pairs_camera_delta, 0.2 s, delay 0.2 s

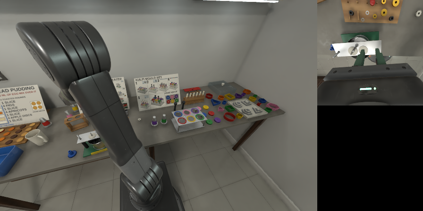R -353 98 656, 0 76 65, 93 -23 28, 32. Base. Camera 685, 0 -76 -64

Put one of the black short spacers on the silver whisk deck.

position x=+49 y=-36 z=+76 rotation rx=-0.3 ry=-2.3 rz=-1.8 | base forward=+0 left=+0 turn_left=+0.0
